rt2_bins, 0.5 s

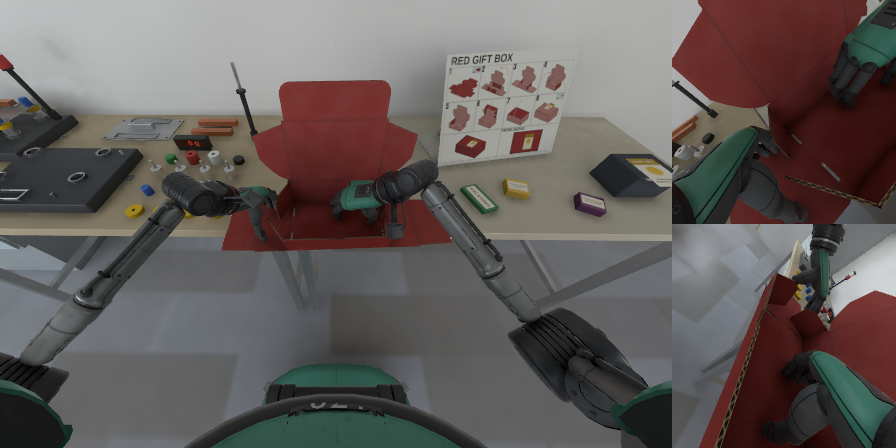R 503 -48 818, 24 -5 -97, 26 97 2, 69, tips 15 5 124, 21 89 125, 4 89 125, -13 90 122, -28 92 108. L 487 165 826, -4 -18 -98, -97 24 -1, 85, tips 15 3 125, 20 -97 125, 4 -97 125, -13 -97 122, -27 -95 107. Base. Head 0 45. Camera 137 0 1275, 60 0 -80, 0 -100 0

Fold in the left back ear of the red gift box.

0 128 128 128 128 128 128 58 128 127 128 128 128 128 128 128 128 128 128 128 128 128 128 132 92 126 146 125 156 30 128 128 128 128 129 129 128 128 128 128 128 128 128 128 128 128 128 128 128 128
